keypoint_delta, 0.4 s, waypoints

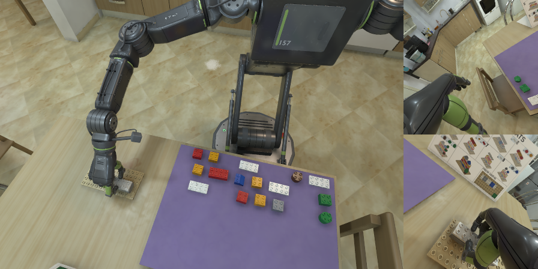R -275 707 259, 6 100 -2, -20 -1 -98, 11, tips 18 28 106, 18 64 108, 6 45 63, -10 43 56, -22 42 51. L 548 432 242, -1 100 0, 11 0 99, 96, tips 15 12 123, 21 -106 124, 4 -106 125, -13 -107 122, -28 -104 102. Base. Camera 738, -1 85 53, 100 1 0

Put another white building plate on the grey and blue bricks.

R503522500498500493502500515t501510496i502489495m500500499r500501499l500500499 L500500500501500501501500501 B500500500
